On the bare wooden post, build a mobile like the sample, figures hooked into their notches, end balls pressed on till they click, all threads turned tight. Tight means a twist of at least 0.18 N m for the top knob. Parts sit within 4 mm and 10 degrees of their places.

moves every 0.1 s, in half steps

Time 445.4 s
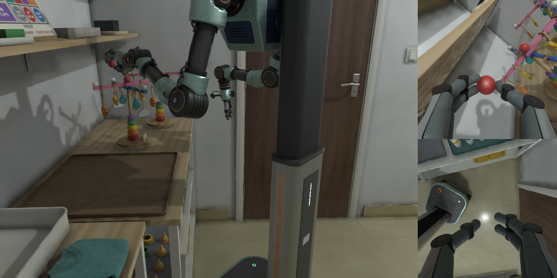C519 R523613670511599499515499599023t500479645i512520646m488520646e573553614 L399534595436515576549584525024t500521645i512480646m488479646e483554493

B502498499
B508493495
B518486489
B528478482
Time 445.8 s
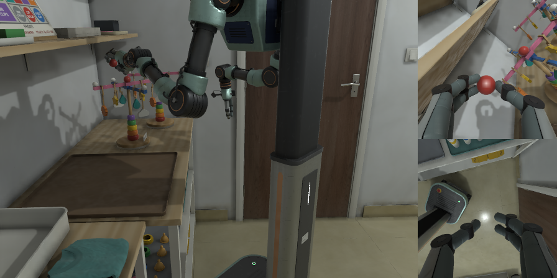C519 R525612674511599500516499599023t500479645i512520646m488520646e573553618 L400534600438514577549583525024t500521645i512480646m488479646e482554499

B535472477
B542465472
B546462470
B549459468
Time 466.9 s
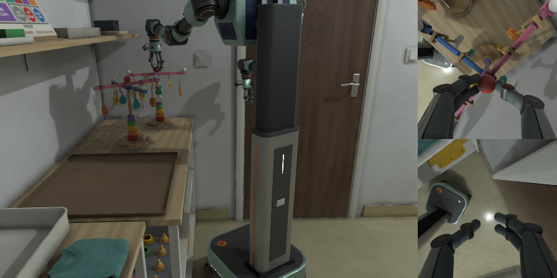C519 R559613749510599496541500591023t500479645i512520646m488520646e593553682 L422555731500600500429500570023t500521645i512481646m488479646e460508661

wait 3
Lt500494498i500504499m500506498
Lt500501500i500501500m500501500
Lt500501500i500498500m500499500
Lt500502500i500497500m500497500
L501498498t500502500i500497500m500497500
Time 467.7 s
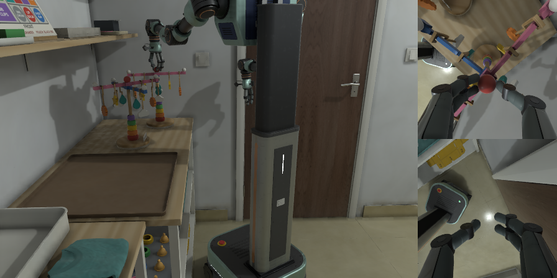C519 R559613749510599496541500591023t500479645i512520646m488520646e593553682 L422555731500600500429500570029t500523645i512478646m488477646e461508661

hold
Lm500499500
hold
L502496494502486501500
R501498498 L502498494502460501500
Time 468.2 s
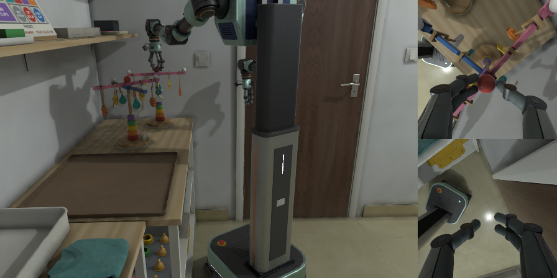C519 R559613749510599496541500591023t500479645i512520646m488520646e593553682 L422555731500600500426500568031t500525645i512477647m488476647e461508661

L501498496500432500500
L501498496500410500500i500499500
L501498496500396500500t500501500
L502498494500392500500
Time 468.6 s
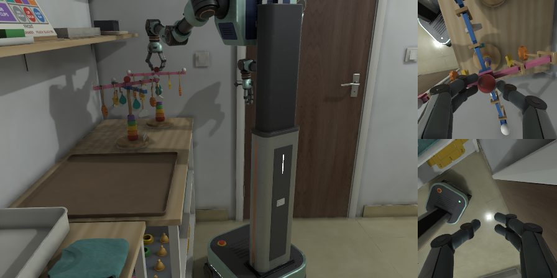C519 R559613749510599496541500591023t500479645i512520646m488520646e593553682 L422555731500600500401500512032t500525645i512476647m488476647e461508661

L501496496500390500500
L502498494500390500500
L504498495500390500500
L504498495500390500500
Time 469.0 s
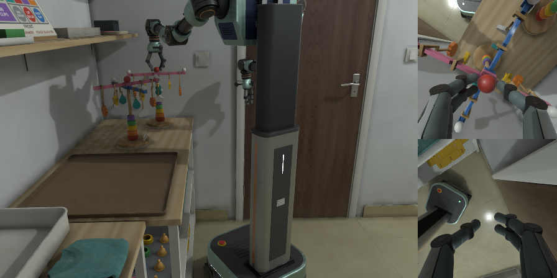C519 R559613749510599496541500591023t500479645i512520646m488520646e593553682 L422555730500600500422499437032t500525645i512476647m488476647e461508661

L501498496500392500500
L501498496500390500500
L501496496502392501500
L503498497500390500500
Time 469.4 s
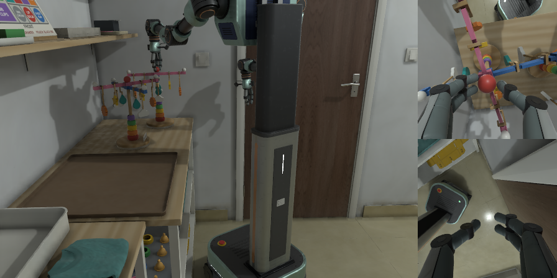C519 R559613749510599496541500591023t500479645i512520646m488520646e593553682 L422555730500600500492500400033t500525645i512476647m488476647e461509661

L503498497500390500500
L503496497500392500500
L503498497500388500500
L501498496500392500500
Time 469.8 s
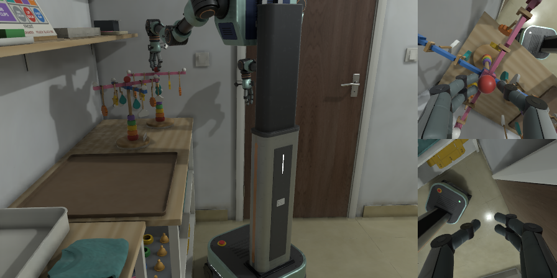C519 R559613749510599496541500591023t500479645i512520646m488520646e593553682 L422555730500600500566499425033t500525645i512476647m488476647e461508661

L501498496499390502500
L501498496500390500500
L503498497500392500500
L501498498500390500500
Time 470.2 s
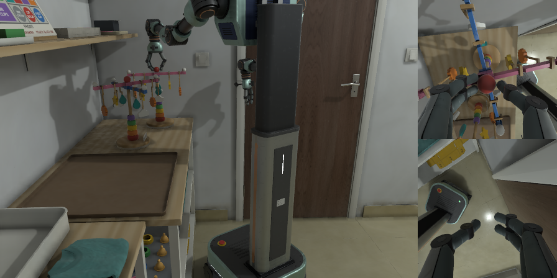C519 R559613749510599496541500591023t500479645i512520646m488520646e593553682 L422555731501600500600499496033t500525645i512476647m488476647e461508661

L501498498500392500500
L501496496500390500500
L501496496499392502500
L501498496499392502500
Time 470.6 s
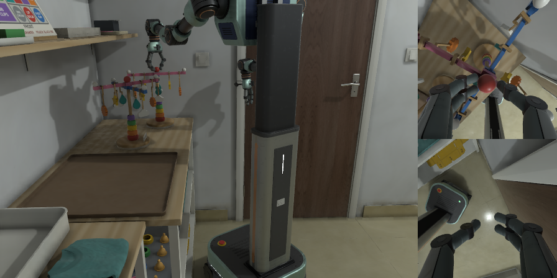C519 R559613749510599496541500591023t500479645i512520646m488520646e593553682 L422555731500600500573500569033t500525645i512476647m488476647e460508661

L501498498500390500500
L501498496500388500500
L499498496500400500500
L501498496502418501500
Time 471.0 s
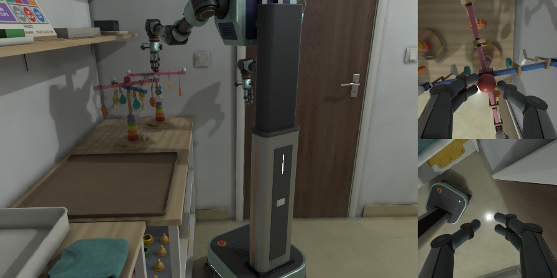C519 R559613749510599496541500591023t500479645i512520646m488520646e593553682 L422555731501600500502500600033t500525645i512476647m488476647e460508661

L501498496500446500500
L501498496500476500500
hold
hold
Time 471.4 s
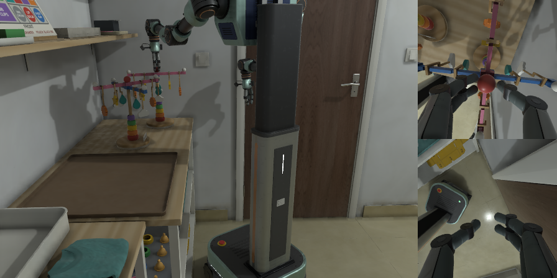C519 R559613749510599496541500591023t500479645i512520646m488520646e593553682 L422555731500600501478500597033t500525645i512476647m488476647e460508661

L501498496500500500500t500496500i500504500m500504500
Lt500495500i500505500m500505500
Lt500495500i500505500m500505500
Lt500499500i500501500m500502500
Lt500495498i500504498m500503499
L503498497t500490496i500508497m500507497
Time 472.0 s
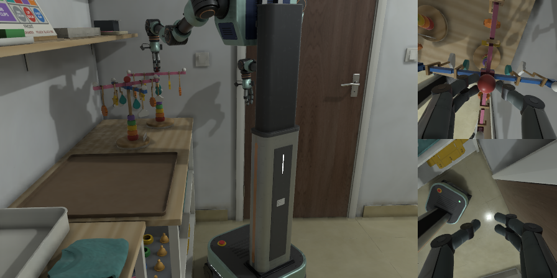C519 R559613749510599496541500591023t500479645i512520646m488520646e593553682 L422555731500600500478500597026t500522646i512478647m488479647e460508661

L503498497500504500500t500487495i500511496m500509496
L503498497500526500500m500509497
L503496497499554502500t500488496i500511497
L503496497499582502500
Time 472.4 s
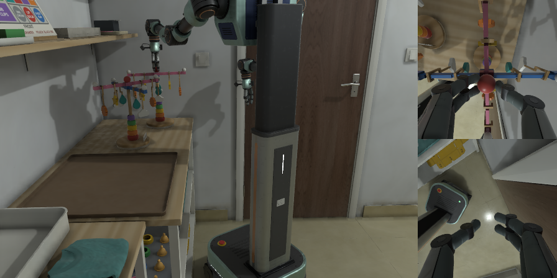C519 R559613749510599496541500591023t500479645i512520646m488520646e593553682 L422555731500600500497500600024t500521645i512479646m488481646e461508661

L503498497500600500500
L502496494500606500500
L502496494500608500500
L502498494500610500500
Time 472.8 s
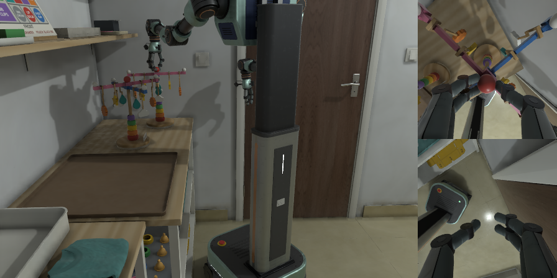C519 R559613749510599496541500591023t500479645i512520646m488520646e593553682 L422555731500600500567500574024t500521645i512479646m488481646e461508661

L502498494500610500500
L502498494500610500500
L501498496500610500500
L501498496500608500500
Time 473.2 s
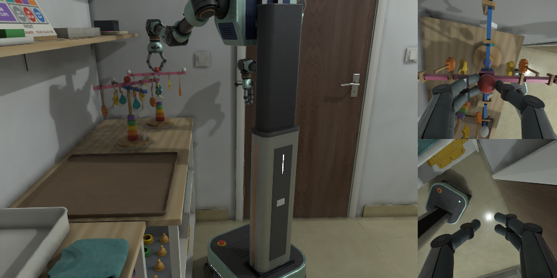C519 R559613749510599496541500591023t500479645i512520646m488520646e593553682 L422555730500600500600500504024t500521645i512479646m488481646e461509661

L501498496500610500500
L501498496500610500500
L501498496501610498500
L501498496501610498500
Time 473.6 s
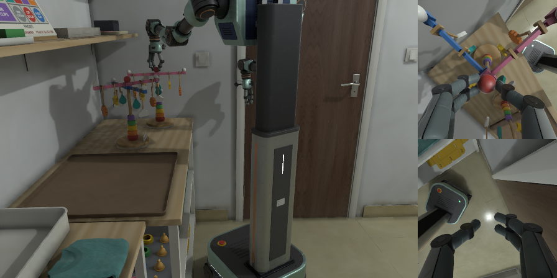C519 R559613749510599496541500591023t500479645i512520646m488520646e593553682 L422555730500600500571500430024t500521645i512479646m488481646e461509661

L501498496500608500500
L501498496500608500500
L501498496500610500500
L501498496500610500500
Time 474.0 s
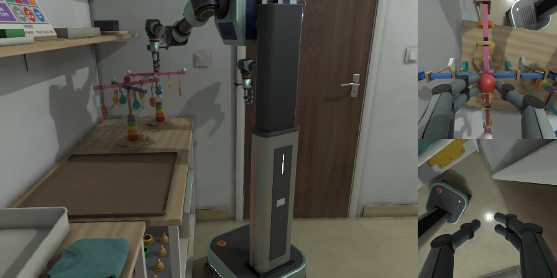C519 R559613749510599496541500591023t500479645i512520646m488520646e593553682 L422555730500600500499500400024t500521645i512479646m488481646e460509661

L501498496500608500500
L503498497500610500500
L503498497500608500500
L503498497500612500500
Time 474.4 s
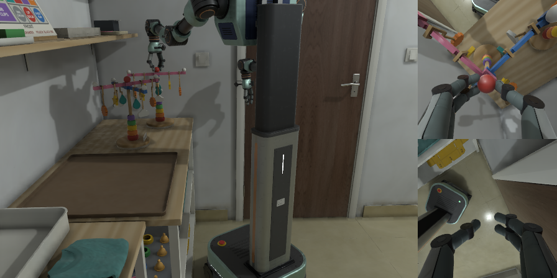C519 R559613749510599496541500591023t500479645i512520646m488520646e593553682 L422555730500600500428500431024t500521645i512479646m488481646e460509661

L503498497500610500500
L503498497500608500500
L503498497501610498500
L503498497501610498500
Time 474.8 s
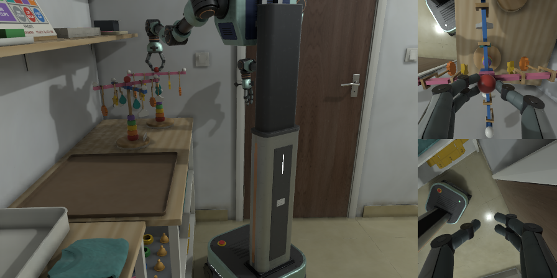C519 R559613749510599496541500591023t500479645i512520646m488520646e593553682 L422555731500600500400500505024t500521645i512479646m488481646e460508661

L503498497500606500500
L503498497500592500500
L503498497500570500500
L501498496500540500500
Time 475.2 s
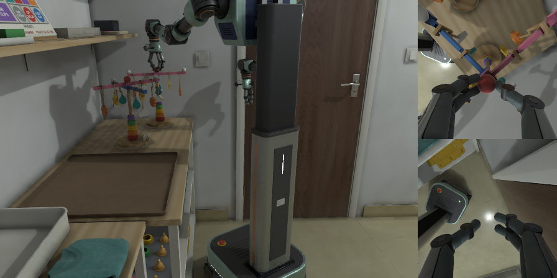C519 R559613749510599496541500591023t500479645i512520646m488520646e593553682 L422555731500600499425501566024t500521645i512479646m488481646e460507662

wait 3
Lt500494498i500505498m500504499
Lt500501500i500501500m500501500
Lt500502500i500499500m500499500
Lt500502500i500497500m500497500
Lt500502500
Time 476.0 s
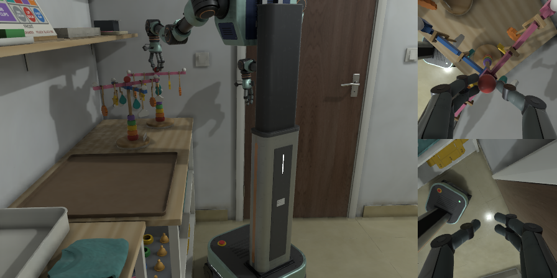C519 R559613749510599496541500591023t500479645i512520646m488520646e593553682 L422555731500600499429501570029t500524645i512477647m488479646e460507662

L501498496
L501498496502486501500
L502498494502460501500m500499500
L502498494502432501500t500501500m500498500
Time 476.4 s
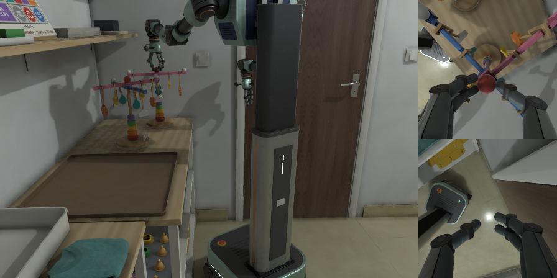C519 R559613749510599496541500591023t500479645i512520646m488520646e593553682 L422555731500600500416500555031t500525645i512476647m488477646e460508661

L502498494502410501500
L501498496500396500500
L501496496500390500500
L501496496500392500500
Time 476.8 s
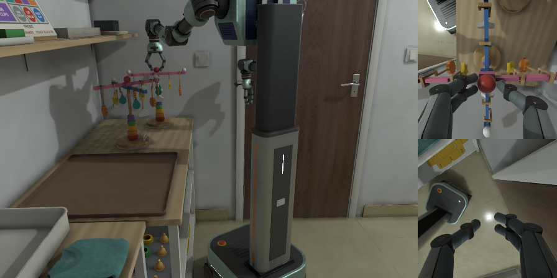C519 R559613749510599496541500591023t500479645i512520646m488520646e593553682 L422555730500600500402500482033t500525645i512476647m488476646e461509661

L504498495500392500500
L503496497500390500500
L503498497500390500500
L501498496500390500500
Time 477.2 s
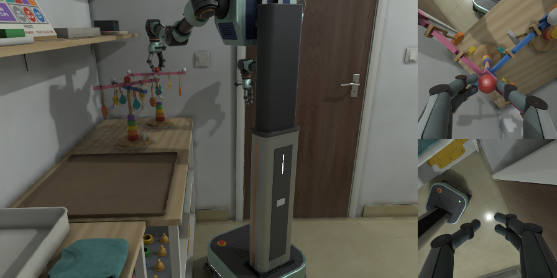C519 R559613749510599496541500591023t500479645i512520646m488520646e593553682 L422555730500600500445500417033t500526645i512476647m488476646e461509661

L501498496500390500500
L501498496500390500500
L502498494500392500500
L504498495500390500500
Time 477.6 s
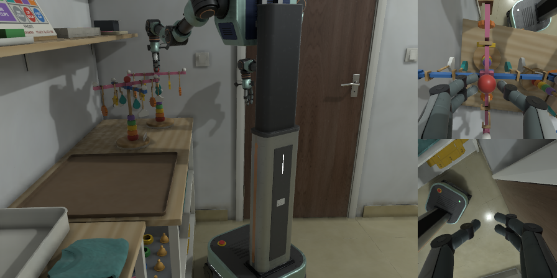C519 R559613749510599496541500591023t500479645i512520646m488520646e593553682 L422555730500600499522499402033t500526645i512476647m488476646e461509661

L503498497500390500500
L503496497500392500500
L501496496500392500500
L501498496500390500500
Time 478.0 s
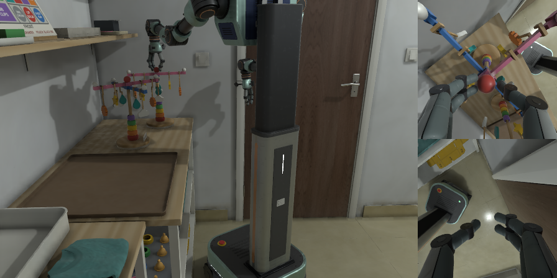C519 R559613749510599496541500591023t500479645i512520646m488520646e593553682 L422555730501600499586499448033t500526645i512476647m488476646e461508661

L501498498500392500500
L501498498500392500500
L501498496499392502500
L501498496499390502500
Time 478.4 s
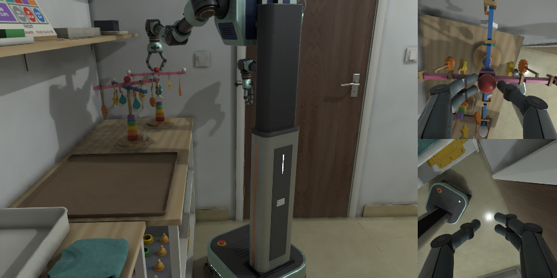C519 R559613749510599496541500591023t500479645i512520646m488520646e593553682 L422555730500600500597500525033t500526645i512476647m488476646e460508661

L503498497500390500500
L503498499500390500500
L501498496500390500500
L501498496500390500500
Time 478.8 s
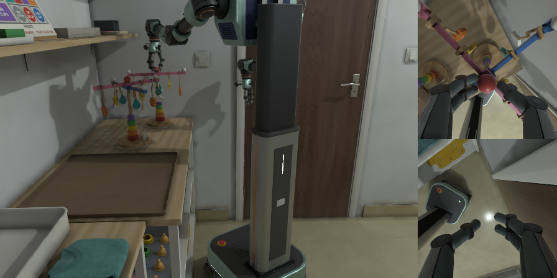C519 R559613749510599496541500591023t500479645i512520646m488520646e593553682 L422555731501600500549500587033t500526645i512476647m488476646e460508661

L499498496500390500500
L499498496500398500500
L501498496500418500500
L501498496499446502500
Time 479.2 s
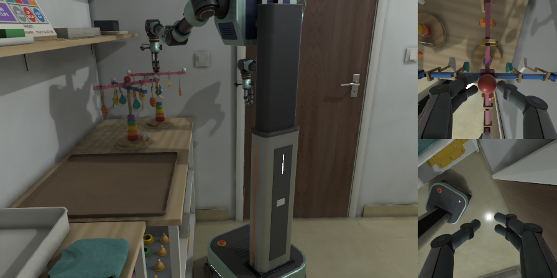C519 R559613749510599496541500591023t500479645i512520646m488520646e593553682 L422555731501600500483500599033t500526645i512476647m488476646e460508661

L503498497499474502500
hold
L501498496
hold
Lt500495500i500505500m500504500
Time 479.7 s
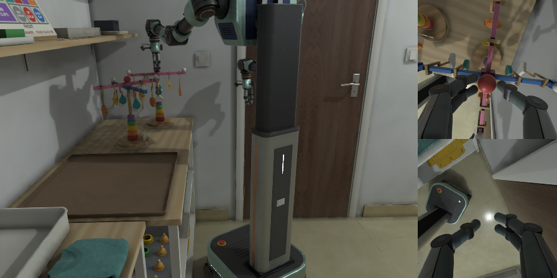C519 R559613749510599496541500591023t500479645i512520646m488520646e593553682 L422555731500600500477500597033t500526645i512476647m488476646e461508661

hold
Lt500498500i500505500m500504500
Lt500501500i500501500m500504500
Lt500498499i500501499m500501500
Lt500494499i500504499m500502500
Lt500492498i500504499m500502499
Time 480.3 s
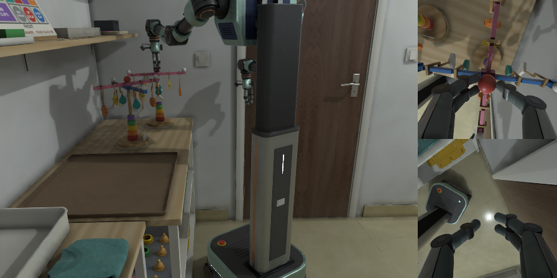C519 R559613749510599496541500591023t500479645i512520646m488520646e593553682 L422555731500600500477500597027t500523646i512480646m488480647e461508661

hold
L501498496500514500500i500504499m500503499
L501496496500540500500
L501496496501568498500
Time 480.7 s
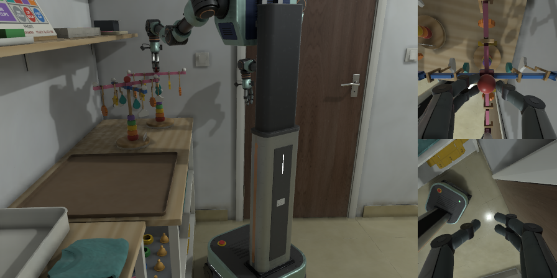C519 R559613749510599496541500591023t500479645i512520646m488520646e593553682 L422555731500600500496500600026t500523645i512479647m488480646e461508661

L501498496503592499500
L501498496502606501500
L501498496500610500500
L501498496500608500500
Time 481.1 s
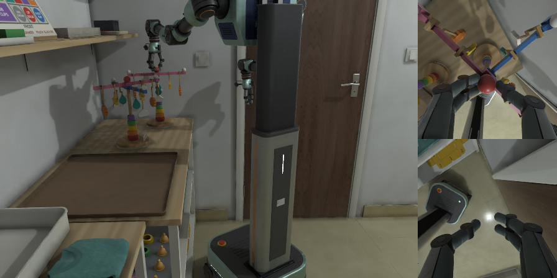C519 R559613749510599496541500591023t500479645i512520646m488520646e593553682 L422555731501600500567500574026t500522645i512479647m488480646e460508661

L501498496500608500500
L501498496502610501500
L499498496502610501500
L499498496500608500500
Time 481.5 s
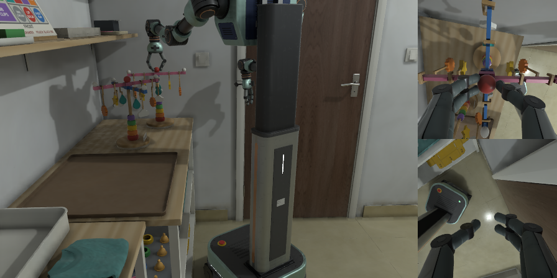C519 R559613749510599496541500591023t500479645i512520646m488520646e593553682 L422555731500600500600500503026t500523646i512479647m488480646e461508661

L499498496500610500500
L501498496500610500500
L499498496500610500500
L499498496500608500500
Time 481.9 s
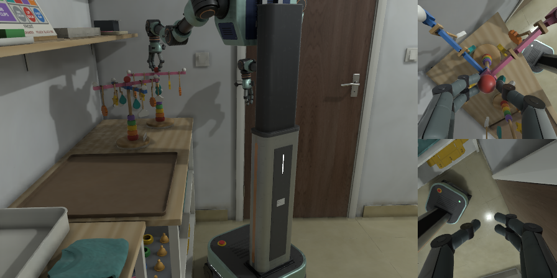C519 R559613749510599496541500591023t500479645i512520646m488520646e592553682 L422555730500600499571499430026t500523646i512479647m488480646e461508661

L499498496500610500500
L501498496500610500500
L501498496500610500500t500496499i500504499m500501500
L501498496500610500500
